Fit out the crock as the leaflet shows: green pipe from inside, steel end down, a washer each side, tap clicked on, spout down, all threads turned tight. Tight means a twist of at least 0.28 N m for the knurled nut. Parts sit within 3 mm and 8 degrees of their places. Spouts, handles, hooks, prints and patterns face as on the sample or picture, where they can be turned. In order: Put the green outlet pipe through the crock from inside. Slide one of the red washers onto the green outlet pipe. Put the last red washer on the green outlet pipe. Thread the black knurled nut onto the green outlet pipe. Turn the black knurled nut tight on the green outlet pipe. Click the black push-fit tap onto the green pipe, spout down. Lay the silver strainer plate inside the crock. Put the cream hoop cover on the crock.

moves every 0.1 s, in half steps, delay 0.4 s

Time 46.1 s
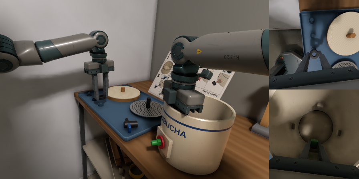C519 R537577344500600500529500404029e573496268 L468575416508600501572494569040e394524368

L545492412502478454500
L545496403502478452500
L544498400502478452500
L542502394502480452500
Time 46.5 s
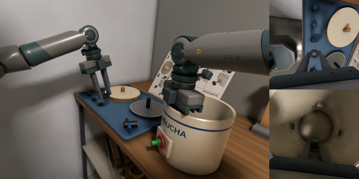C519 R537577344500600500529500404029e573496268 L475572407527596503561480577040e390529359

L543504389504480451500
L544508383504482451500e474522316
L543510381506482451500
L543512379506484451500
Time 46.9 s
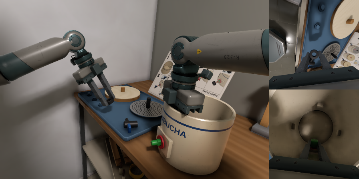C519 R537577344500600500529500404029e573496268 L483572391552585509542464583040e384539333

L542514377505486449500
L543516379505486449500
L543516381505488449500
L545514387507490448500
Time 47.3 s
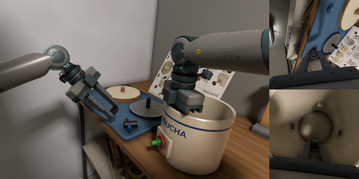C519 R537577344500600500529500404029e572496268 L489573375569571516526455585040e381542312

L544510393507492448500
L537508412507492455500
L530506432506494461500
L523508446506494469500e438488688
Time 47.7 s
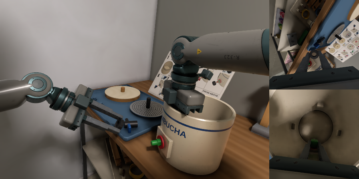C519 R537577344499600500529500404029e572496268 L496576356584549523507448585040e378539285

L522510457506496469500e471494719
L525506460509498464500
L540496471511500462500
L562486484510502466500
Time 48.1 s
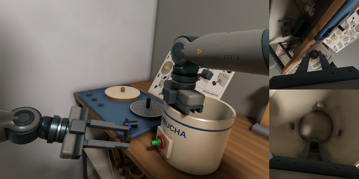C519 R537577344499600500529500404029e572496268 L504577342593524528489445582040e365535295

L571486496506502476500
L570490506
L554494509
L537496507
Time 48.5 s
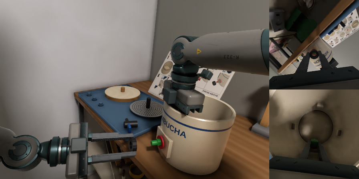C519 R537577344499600500529500404029e572496268 L510578337595505530478444580040e370536320

L522496505
hold
hold
hold
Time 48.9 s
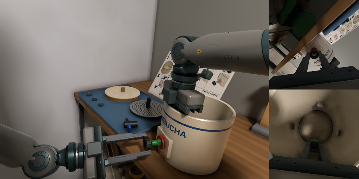C519 R537577344499600500529500404029e572496268 L518577338595500530475444579040e377539323

hold
hold
hold
hold
L504500499
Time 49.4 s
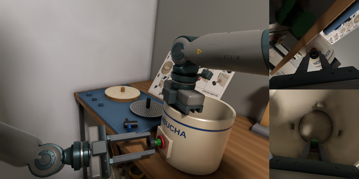C519 R537577344499600500529500404029e572496268 L521577339595500530475444579040e380540323

L508500500501502498500
L513500501
L515498502
L516498504500500500500
L515498502
L515498502
L515498502
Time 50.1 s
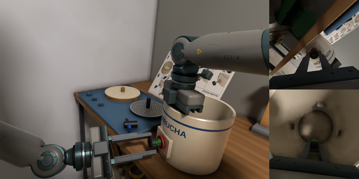C519 R537577344499600500529500404029e572496268 L522577339596499529475444579040e382541325

L513498503
hold
hold
hold
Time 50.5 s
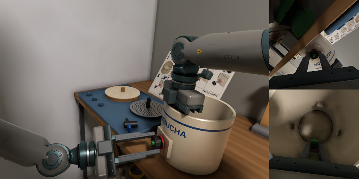C519 R537577344499600500529500404029e572496268 L525577340596499529475444579040e383541324

L501498498542500512500
L501498498583498526500
L501498498619498535500
L501498498634498539500
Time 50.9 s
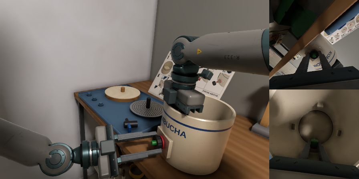C519 R537577344500600500529500404029e572496268 L525577340596499529475444579040e384541324

R498498499501500502500 L502498499639498542500
L502498499641498541500
L499498498642498543500
L499498498643498541500
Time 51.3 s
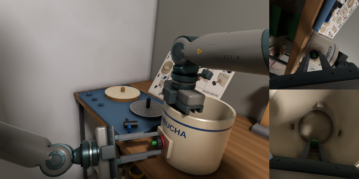C519 R537577344500600500529500404029e572496268 L526577340596499529486410542040e384542318

L499498498643498541500
L501498498641498541500
L501498498641498541500
R498498499499500502500 L501498498641498539500
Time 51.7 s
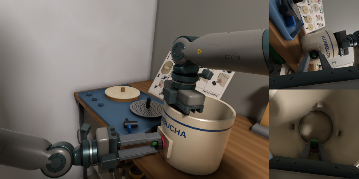C519 R537577344500600500529500404029e573496268 L526577340596499529506403478040e384543312

L501498498641498539500
L499498498641498539500
L501498498641498539500
L501498498641498541500
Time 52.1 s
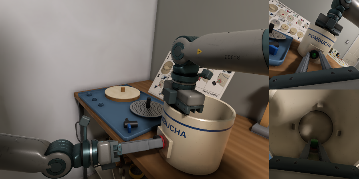C519 R537577344500600500529500404029e573496268 L526577340596500529526456414040e385544301

L501498498641498541500
L499498498641498541500
L499498498641498539500
L499498498641500539500
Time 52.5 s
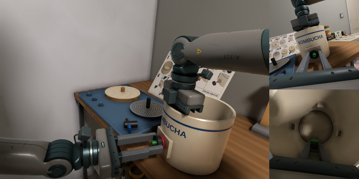C519 R537577344500600500529500404029e572496268 L526577340596499529528523407040e387544296

L501498498641500539500
L501498498641498539500
L501498498641498539500
L501498498634498537500
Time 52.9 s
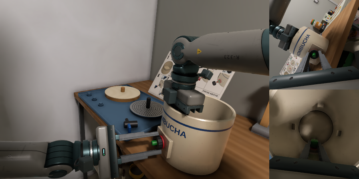C519 R537577344500600500529500404029e572496268 L526577340596500529513590458040e391544287

L499498498598500528500
L499498498558500516511
hold
hold
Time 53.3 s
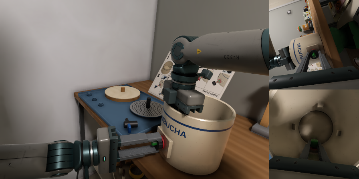C519 R537577344500600500529500404029e572496268 L526577340596500529491595531040e396543278

hold
hold
hold
L499498498457500486500
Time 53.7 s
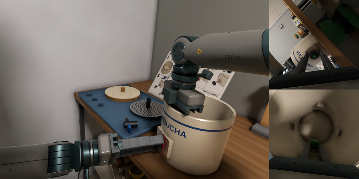C519 R537577344499600500529500404029e572496268 L526577340596500529484583553051e398543275

L500498500417500474500
L500498500381502463500
L498498501368502460500
L498498499363502458500
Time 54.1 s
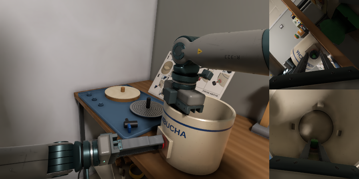C519 R537577344499600500529500404029e572496268 L526577340596499529485583553051e398543275

L498500499361502458500
L498500499359502459500
L498500499359502459500
L499498498359502459500
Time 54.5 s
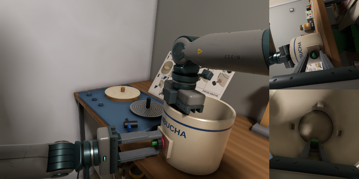C519 R537577344499600500529500404029e572496268 L526577341596499529502600497051e395543281

L499498498361502458500
L499498498361502458500
L498500499361502458500
L498500499361502458500
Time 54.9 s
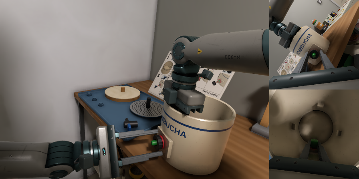C519 R537577344499600500529500404029e572496268 L526577340596499529524560424051e390544290

L498500499361502458500
L499498498361502458500
L500498500361502458500
L499498498359502459500
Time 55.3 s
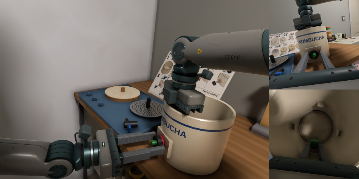C519 R537577344499600500529500404029e572496268 L526577340596499529529496404051e388544296

L499500498359502459500
L499500498360502456500
L498500499360502456500
L498500499361502458500
